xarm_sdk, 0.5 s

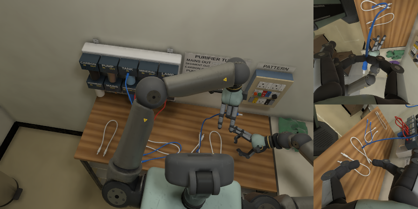R 428 -238 228, -1 81 -58, 63 46 63, 27, tips 0 -23 128, 23 102 129, 0 22 130, -23 102 130. L 438 -142 494, -17 -19 -97, 95 -30 -11, 0, tips 0 10 128, 23 -77 145, 0 -7 130, -23 -78 145. Base. Camera -131 87 1329, 56 8 -83, 17 -99 2
right.set_servo_cartesian([427.5, -237.6, 228.1, 133.0, -31.0, 155.0])
right.set_gripper_position(183)
right.move_thumb(0.0, -23.1, 128.4)
right.move_index(23.0, 102.3, 128.9)
right.move_middle(0.0, 21.8, 130.2)
right.move_ring(-23.0, 101.9, 129.9)
left.set_servo_cartesian([437.7, -142.2, 493.6, -173.8, 13.4, 74.1])
left.set_gripper_position(0)
left.move_thumb(0.0, 10.1, 128.0)
left.move_index(23.0, -77.2, 145.1)
left.move_middle(0.0, -7.3, 129.9)
left.move_ring(-23.0, -78.3, 144.8)
base.move(0.0, 0.0, 0.0)

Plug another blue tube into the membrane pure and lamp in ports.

right.set_servo_cartesian([431.6, -211.4, 222.7, 134.5, -40.0, 149.0])
right.set_gripper_position(186)
right.move_thumb(0.0, -23.4, 128.4)
right.move_index(23.0, 102.4, 128.8)
right.move_middle(0.0, 21.9, 130.1)
right.move_ring(-23.0, 103.0, 129.2)
left.set_servo_cartesian([457.8, -110.8, 548.6, -171.6, 13.1, 93.3])
left.move_thumb(0.0, -8.8, 112.9)
left.move_index(23.0, -77.6, 145.0)
left.move_middle(0.0, 22.0, 103.8)
left.move_ring(-23.0, -78.4, 144.7)
base.move(0.0, 0.1, 0.0)
